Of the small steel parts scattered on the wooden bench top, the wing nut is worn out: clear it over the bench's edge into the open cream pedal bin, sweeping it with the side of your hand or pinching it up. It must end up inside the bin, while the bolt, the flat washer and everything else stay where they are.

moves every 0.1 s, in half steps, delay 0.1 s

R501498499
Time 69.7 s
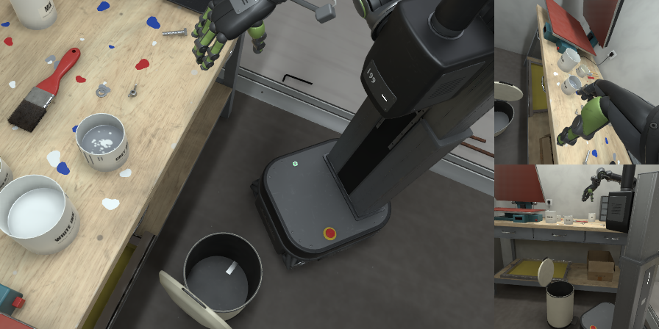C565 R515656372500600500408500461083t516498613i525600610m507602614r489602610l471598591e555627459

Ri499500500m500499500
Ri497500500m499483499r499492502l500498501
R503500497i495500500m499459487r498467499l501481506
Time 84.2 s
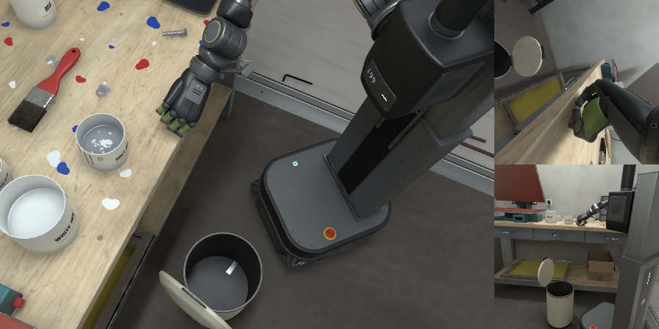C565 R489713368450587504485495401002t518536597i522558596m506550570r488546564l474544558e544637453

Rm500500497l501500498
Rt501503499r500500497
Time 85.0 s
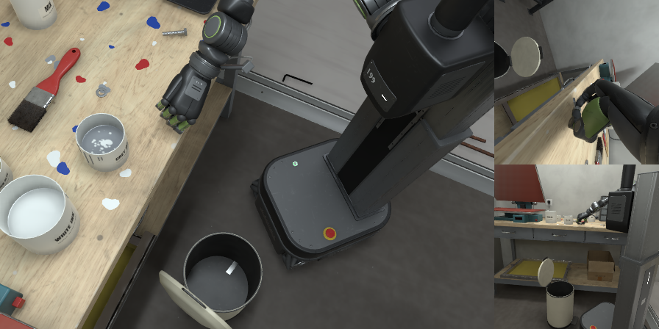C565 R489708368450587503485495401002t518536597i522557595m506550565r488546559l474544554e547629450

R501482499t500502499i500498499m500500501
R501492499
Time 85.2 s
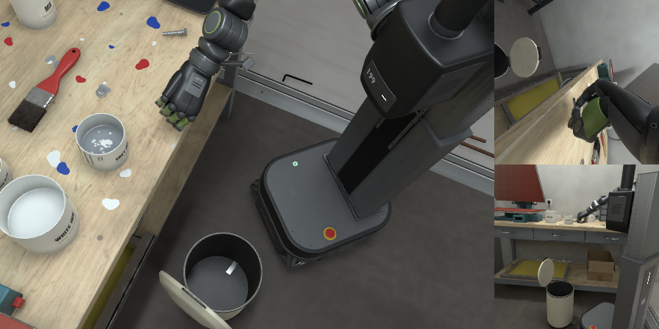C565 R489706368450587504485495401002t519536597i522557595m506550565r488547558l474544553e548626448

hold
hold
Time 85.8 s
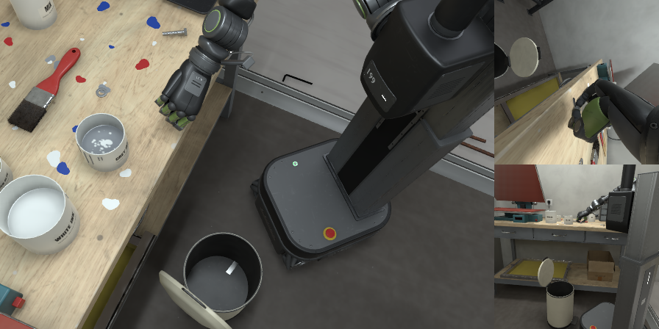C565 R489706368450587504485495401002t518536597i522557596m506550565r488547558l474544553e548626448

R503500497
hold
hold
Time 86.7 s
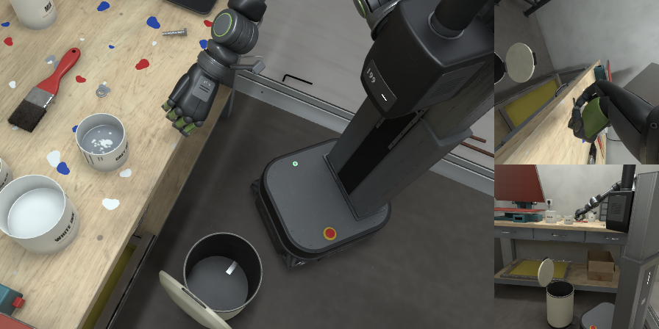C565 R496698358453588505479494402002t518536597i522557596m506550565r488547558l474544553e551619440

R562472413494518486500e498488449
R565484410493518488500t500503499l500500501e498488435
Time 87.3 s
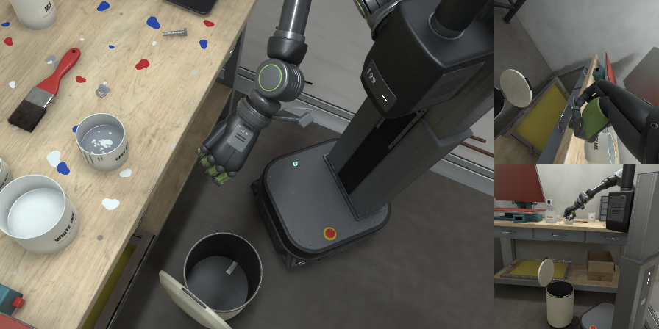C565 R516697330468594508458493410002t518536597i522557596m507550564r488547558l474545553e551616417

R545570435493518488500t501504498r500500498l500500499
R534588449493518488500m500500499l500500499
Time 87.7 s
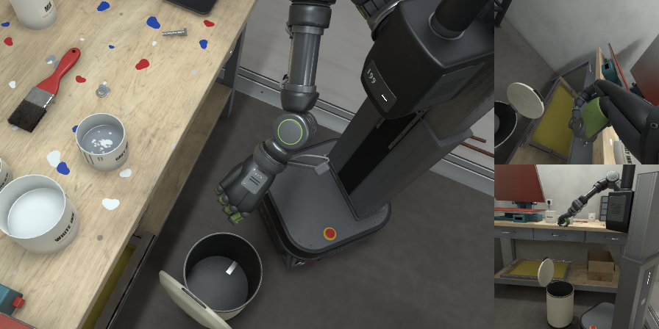C565 R524715319478597507446494416001t518536597i523557596m507550563r488547557l474545552e549625401

R512608484493520488500
R507608490493518488500
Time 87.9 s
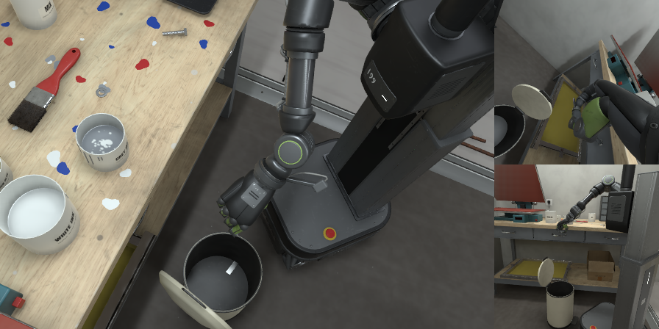C565 R525726317483598506439494421001t518536597i523557596m507550563r488547556l474545552e547631395

R503610494493518488500
R500612500493520488500
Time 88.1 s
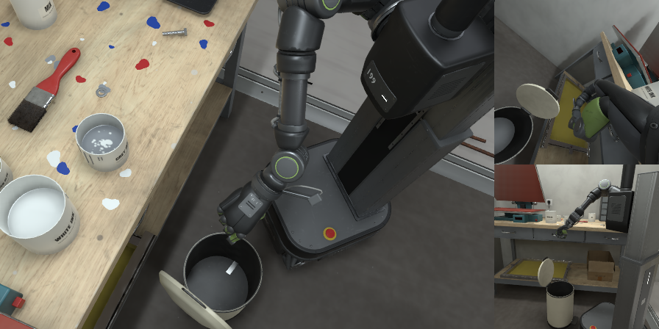C565 R526738316488599505434496425001t518536597i523557596m507550563r488547556l474545552e545640391

R499612501494520489500
R497610503494518489500e485596484
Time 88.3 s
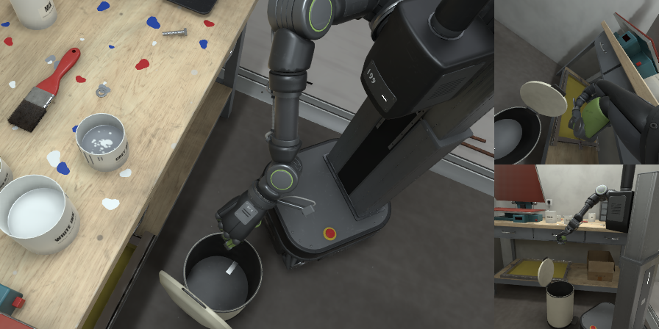C565 R526750316493600503428497430001t518536597i523557596m507550563r488547556l474545552e543649388

R497612503494518489500
R497612503495514490500
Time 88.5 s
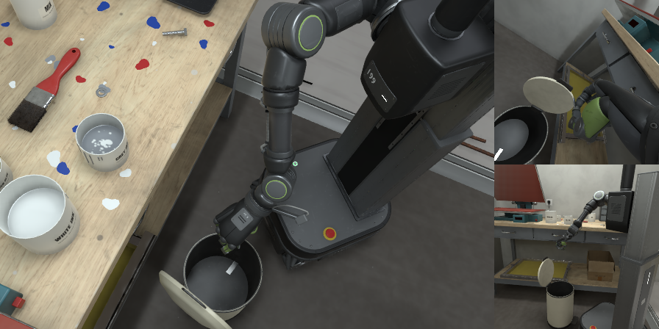C565 R526762316498600501424499435001t518536597i523557596m507550563r488547556l474545552e542659386

R500610503
R500606503499502499500e516608498
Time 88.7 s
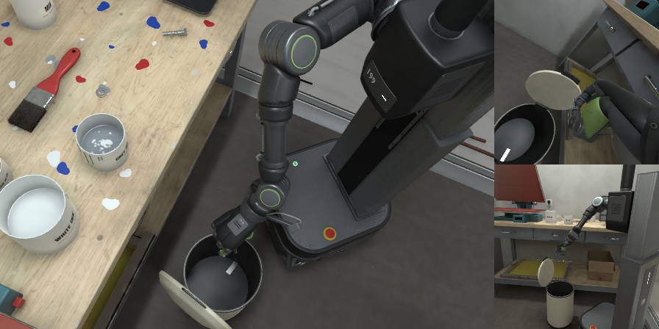C565 R526774316500600501422501437001t518536597i523557596m507550563r488547556l474545552e544669384

R499602501e522614509
R496590504e530598509
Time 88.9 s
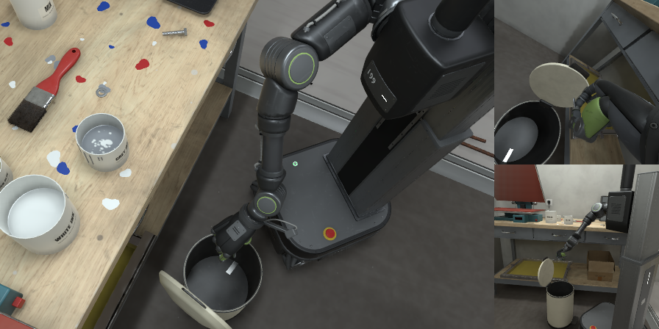C565 R526785315501600500422501438001t518536597i523557596m507550563r488547556l474545552e546681385

R499574504
R499556504
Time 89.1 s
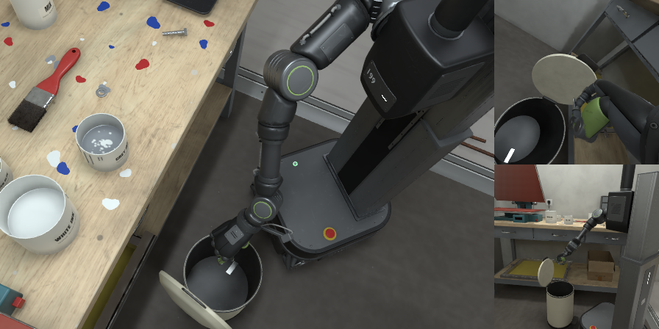C565 R526793316501600500422501438001t518536597i523557596m507550563r488547556l474545552e550690385

R499540501
R499522501
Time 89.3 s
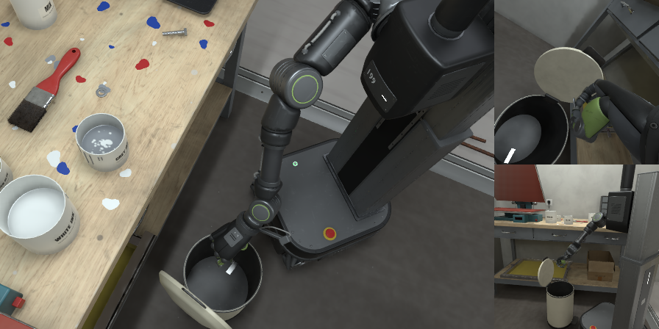C565 R526798316501600500422501438001t518536597i523557596m507550563r488547556l474545552e554694385

Rt501503498i500498499
Rm500500501r500500501l500500501
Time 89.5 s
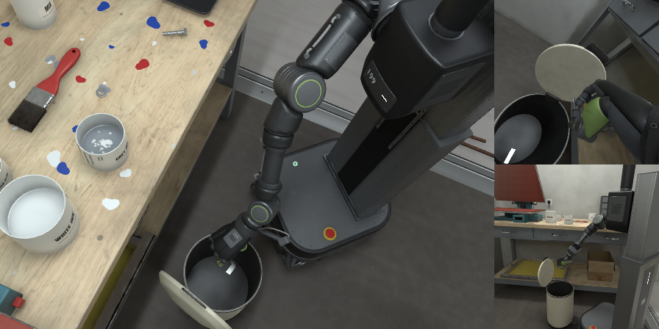C565 R526799316501600500422500438001t518536597i523557596m507550563r488547556l474545552e555696385

Rm500500502r500500502
Rl500500502
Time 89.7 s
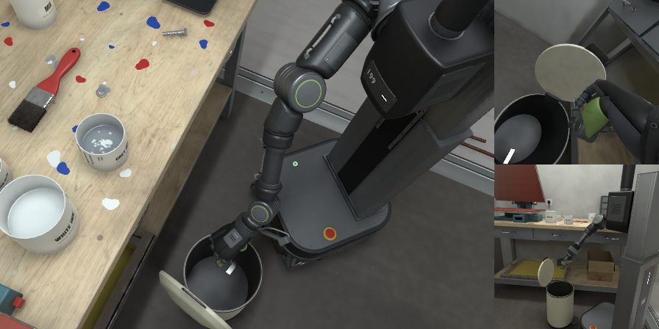C565 R526799316500600500422500438001t518536597i522557596m507550564r488547557l474545553e555696385

Rt500503499
R499498501
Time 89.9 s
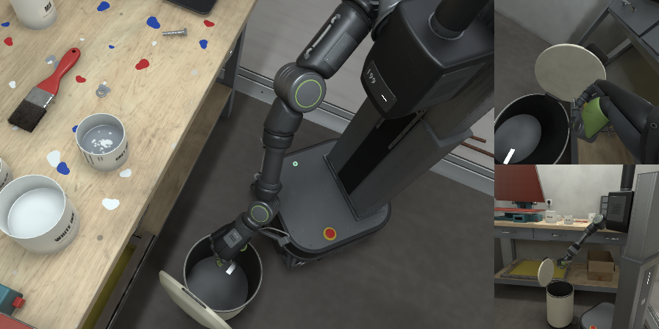C565 R526799316500600500422500438002t518536597i522557596m507550565r488547558l474545554e555696385

R497500503
hold
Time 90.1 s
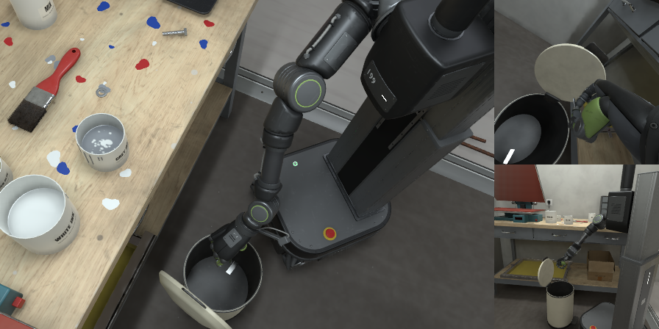C565 R526799316500600500422500438002t518536597i522557596m507550565r488547558l474545554e555695385

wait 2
R500500500
R500508500e500510500
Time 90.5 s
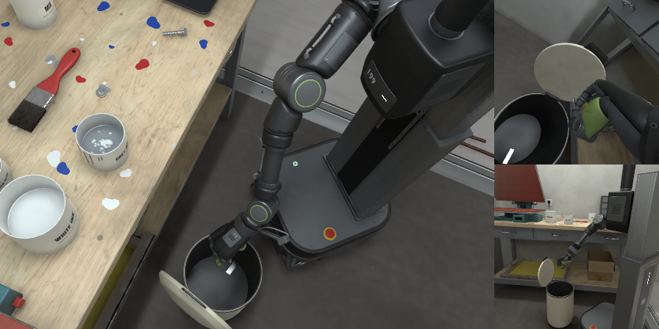C565 R525799316500600500422500438002t518536597i522557596m507550565r488547558l474545554e555696385

R503518500e499520501
R501528499e497530500
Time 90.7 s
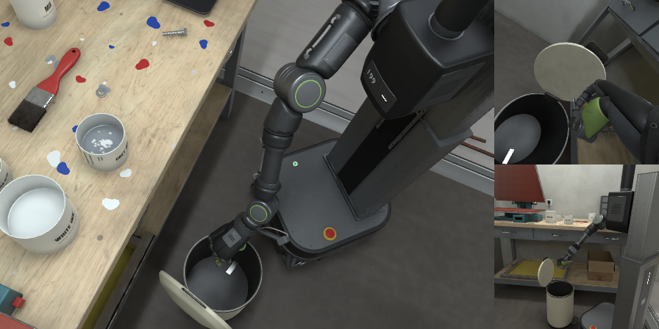C565 R525800316500600500422500438002t518536597i522557596m507550565r488547558l474545554e555698385

R500536500e499538499
R500544500e506548500
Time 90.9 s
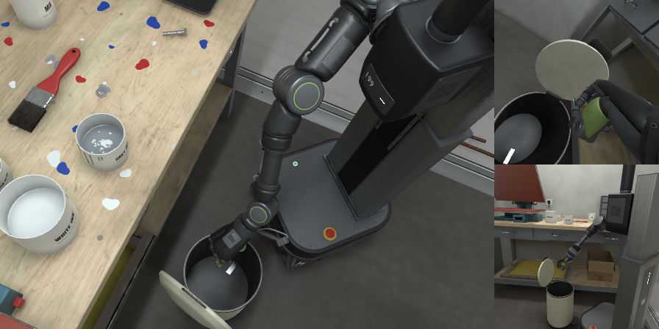C565 R526804316500600500422500438002t518536597i522557596m507550565r488547558l474545554e555702385

R500550500e514554500
R500546500e510550498
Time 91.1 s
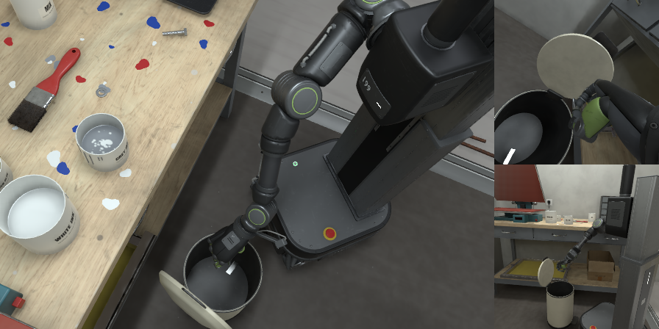C565 R525809316500600500422500438002t518536597i522557596m507550565r488547558l474545554e556708385

R501542499e503542500
R500538500e497540500
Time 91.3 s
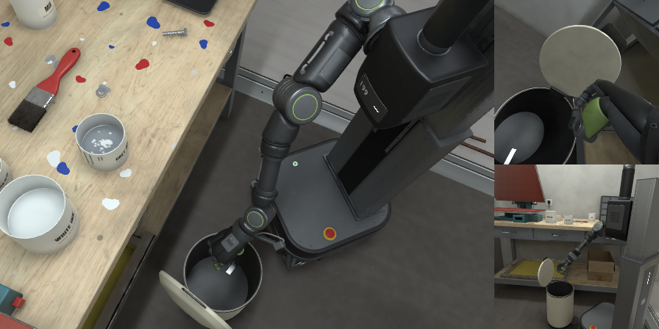C565 R526814316500600500422500438002t518536597i522557596m507550565r488547558l474545554e557712385

R500540500e500542500
R500538500e500540500
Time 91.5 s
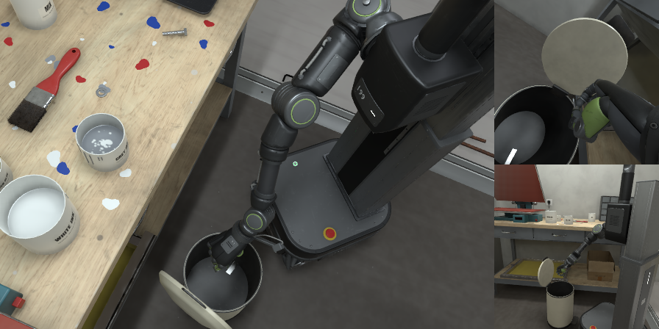C565 R526818316500600500422500438002t518536597i522557596m507550565r488547558l474545554e557717385

R503538500e499538499
R500540500e500540500
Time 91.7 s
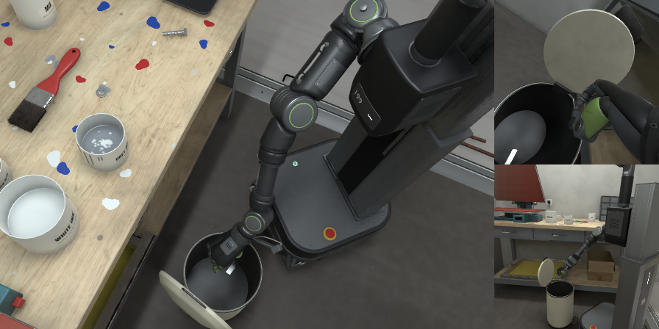C565 R526823316500600500422500438002t518536597i522557596m507550565r488547558l474545554e557721385

R500540500e497540500
R500540500e497542500
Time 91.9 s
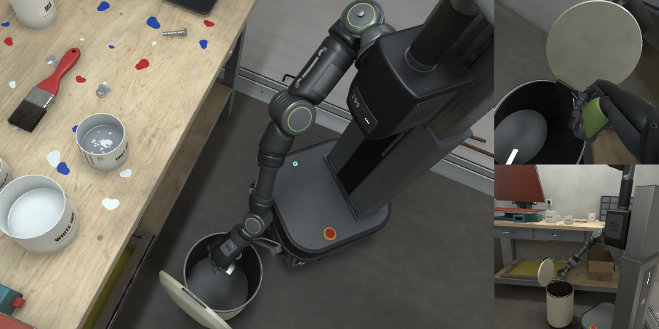C565 R526827316500600500422500438002t518536597i522557596m507550565r488547558l474545554e557725385

R500542500e500544500
R500544500e503546500
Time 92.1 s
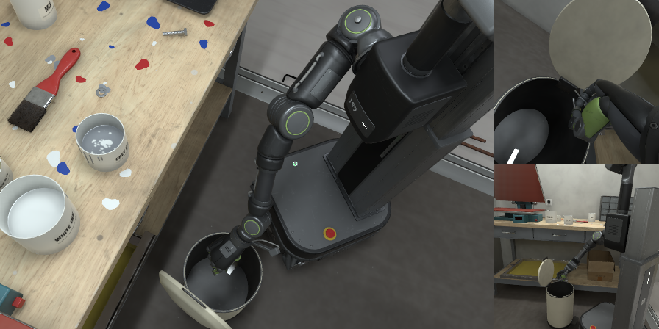C565 R525831316500600500422500438002t518536597i522557596m507550565r488547558l474545554e557730385

R500542500e503544500
R500538500e497538500
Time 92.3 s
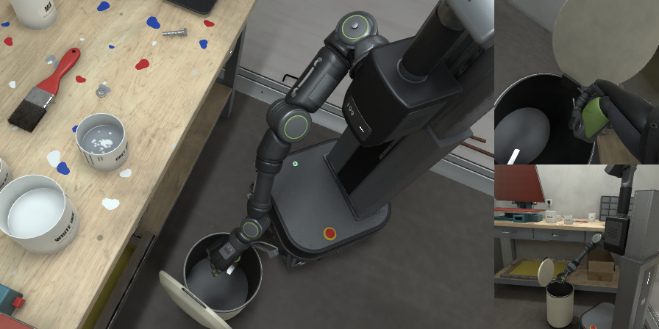C565 R525836316500600500422500438002t518536597i522557596m507550565r488547558l474545554e557735385

R501540501e497540500
R500540500e497540500
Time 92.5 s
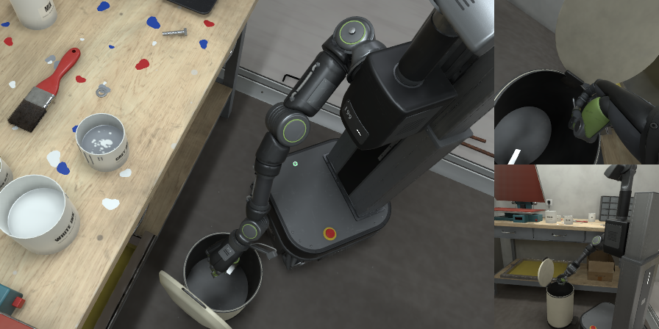C565 R526840316500600500422500438002t518536597i522557596m507550565r488547558l474545554e556739385

R500542500e500544500
R500542500e500544500
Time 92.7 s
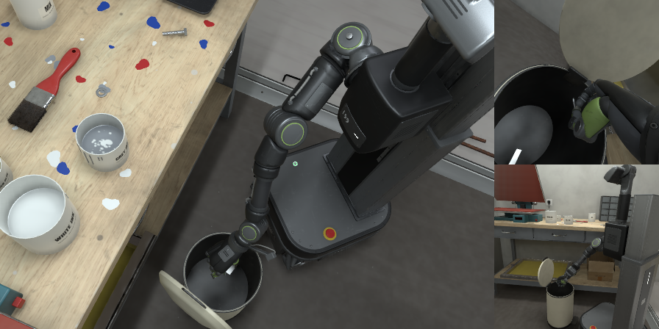C565 R525845316500600500422500438002t518536597i522557596m507550565r488547558l474545554e556743385

R501544501e501546501
R500538500e500540500
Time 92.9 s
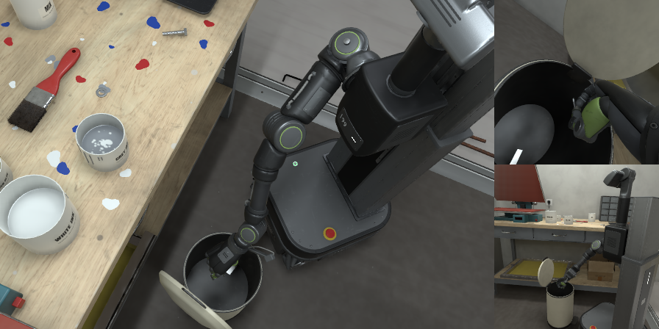C565 R525850316500600500422500438002t518536597i522557596m507550565r488547558l474545554e557748385

R500532500e493532499
R501522499e484522499
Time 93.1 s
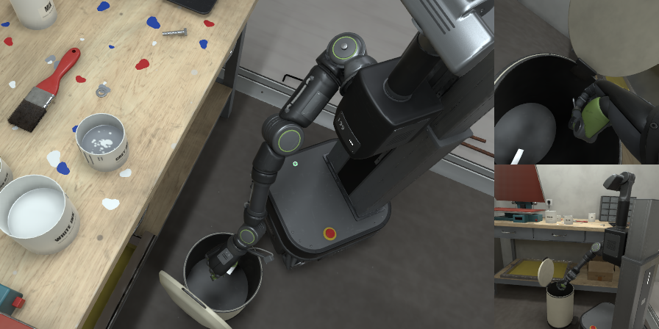C565 R525854316500600500422500438002t518536597i522557596m507550565r488547558l474545554e556752385

R500512500e489512500
hold
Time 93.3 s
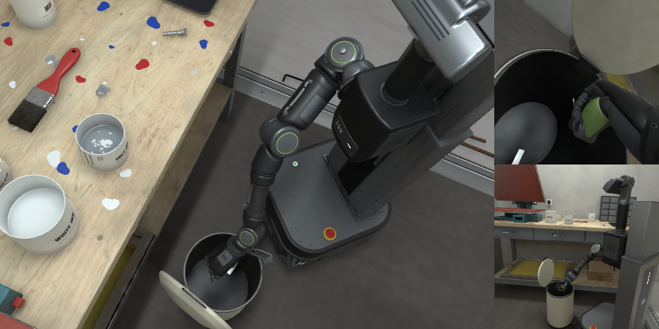C565 R525856316500600500422500438002t518536597i522557596m507550565r488547558l474545554e554753385

hold
hold
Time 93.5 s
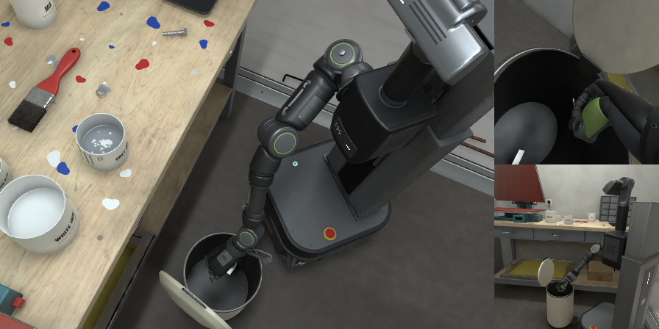C565 R525856316500600500422500438002t518536597i522557596m507550565r488547558l474545554e554753385

hold
Rt500502499i500498499m500500501
Rt500501500i500499500m500500501
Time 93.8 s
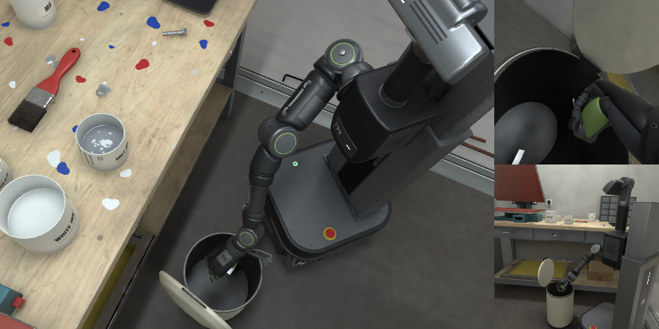C565 R525856316500600500422500438002t518536597i522557596m507550565r488547558l474545554e555753385

Rt500499500i500501500m500500499
Rt500498500m500500499
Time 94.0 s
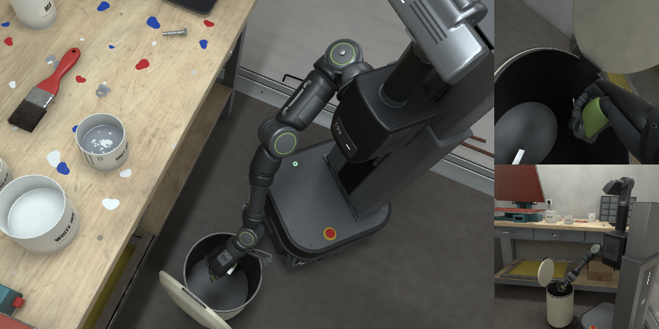C565 R525856316500600500422500438002t518536597i522557596m507550565r488547558l474545554e555753385

Rt500498500i500502500
Rt500497500i499503501
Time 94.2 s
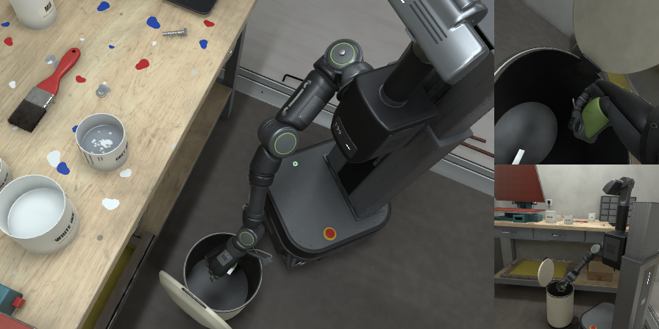C565 R525856316500600500422500438003t518535597i522558596m507550564r488547558l474545554e555753385

Rt500495500i499507501m500500501r500500501
Rt500490500i498514501m500500504r500500502l500499502
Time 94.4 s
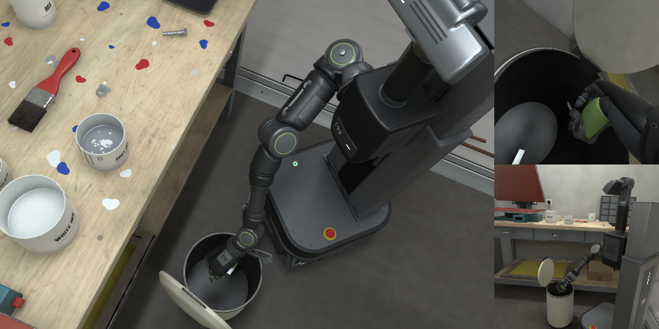C565 R525856316500600500422500438006t518533597i522560597m507550564r488547558l474545554e555753385

Rt501489501i498516501
Rm500500504l500499502
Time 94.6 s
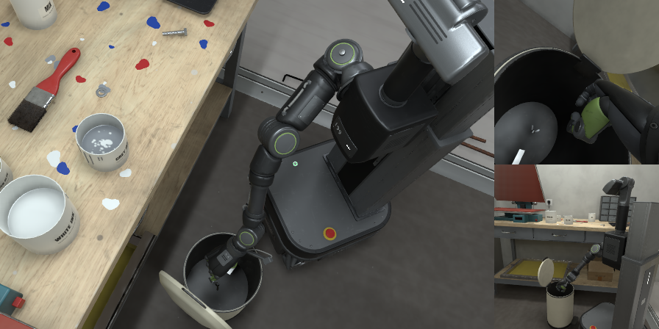C565 R525856316500600500422500438015t518528597i521568597m507550567r488547560l474544555e555753385

Rt500497500i499506500m500500503r500499503l500500502
Rt500501500r500499503l500500502
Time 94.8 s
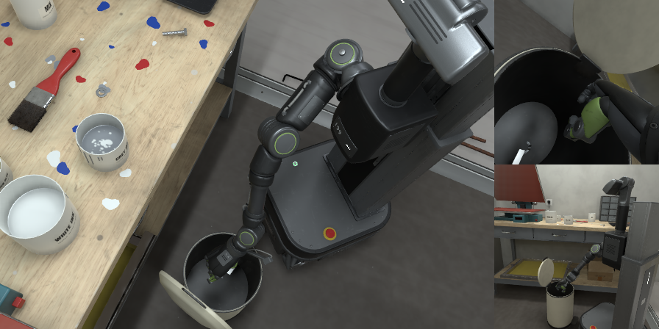C565 R525856316500600500422500438024t518523598i520576598m507550569r488547560l474544556e555753385

R501496501t500499500i500503500
R500478500t500493503i499508503
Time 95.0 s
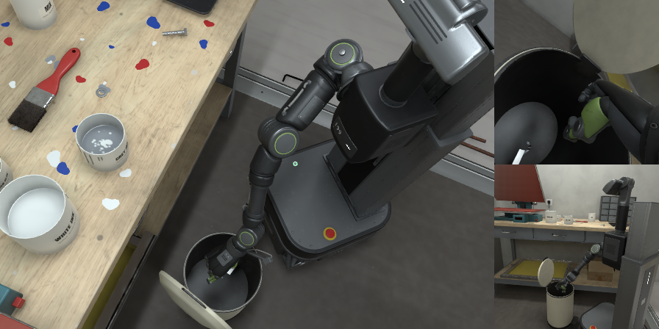C565 R525856316500600500422500438024t518523598i520577598m507550570r488546563l474544557e554753385

R500456500t498487510i497513509
R500434500t498485514i497515512
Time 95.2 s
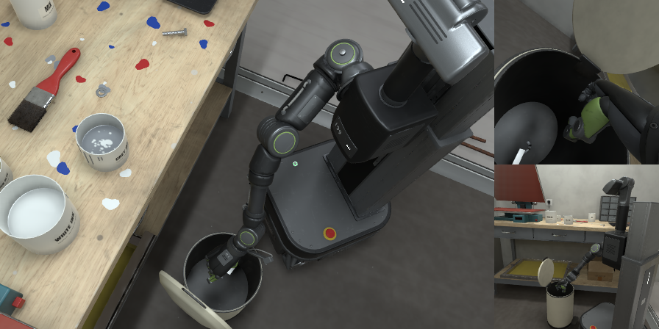C565 R525853316500600500422500438030t518520599i519582600m507550570r488546563l474544558e551748385

R501416501t499481512i499515507
R503404500i500510502
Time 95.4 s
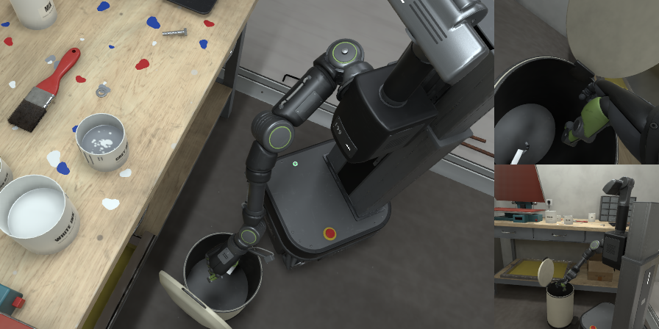C565 R526846316500600500422500438046t516510609i516593609m507550570r488546563l474544558e546740386

R504398498
R507394496t500497500e474414516
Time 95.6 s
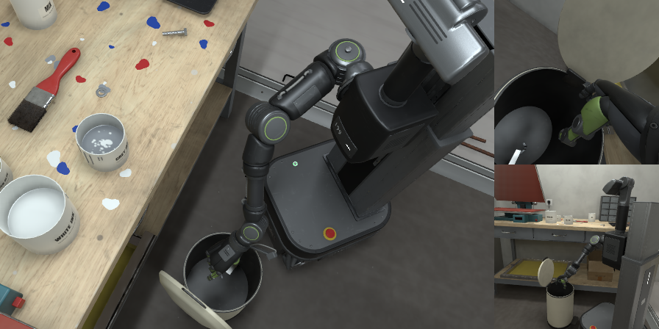C565 R526835316500600500422500438059t517500613i517600609m507550570r488546563l474544558e542730387

R508394497
R511394497
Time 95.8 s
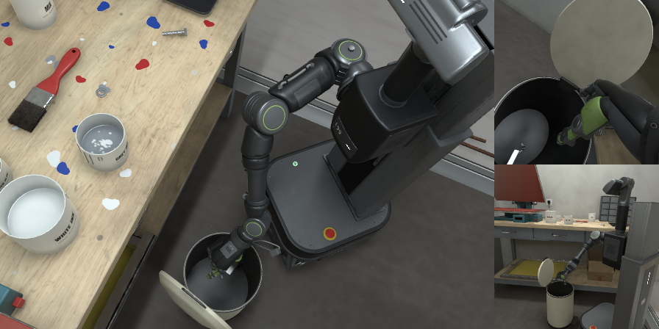C565 R527824316500600500422500438060t517499613i517601609m507550570r488546563l474544558e540722389

R513396495
R513400495
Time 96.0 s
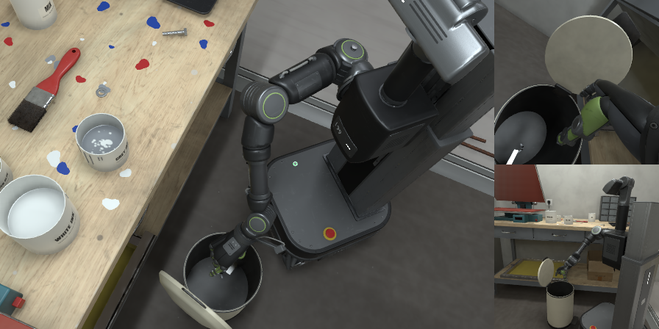C565 R528813316500600500422500438061t517498613i517601609m507550570r488546563l474544558e540713391

R514408494e501442520
R513420495
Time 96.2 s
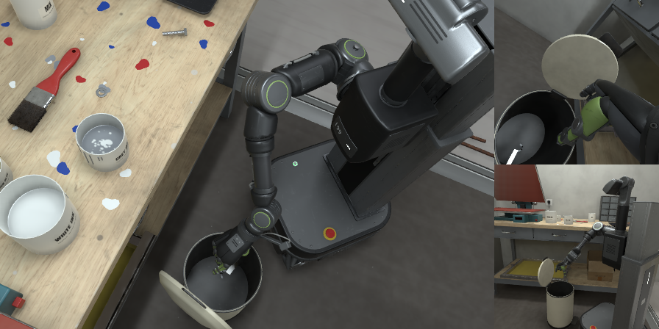C565 R529803315500600500422500438061t517498613i517601609m507550570r488546563l474544558e540707393

R511434497
R508448497
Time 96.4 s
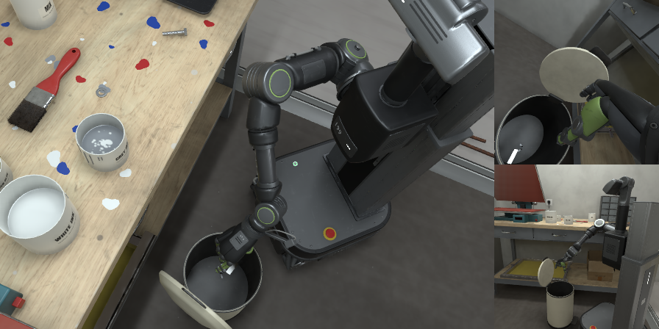C565 R530795315500600500422500438061t517498613i517601609m507550570r488546563l474544558e540702395

R506462497
R503480497
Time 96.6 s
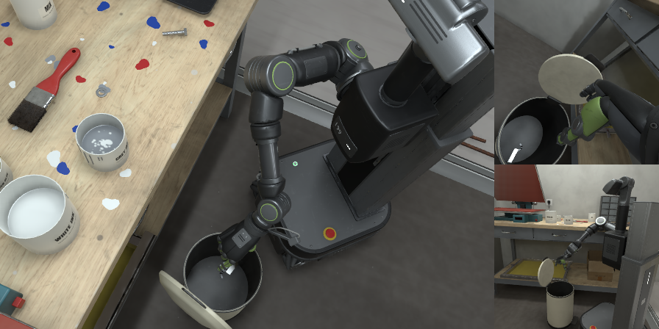C565 R531790314500600500422500438061t517498613i517601609m507550570r488546563l474544558e541700396

hold
hold
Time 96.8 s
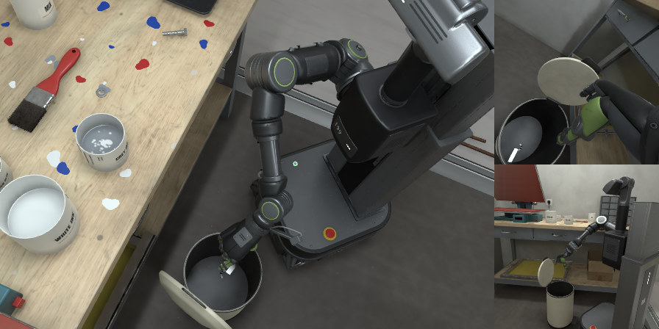C565 R531789314500600500422500438061t517498613i517601609m507550570r488546563l474544558e541699396

hold
R501498501
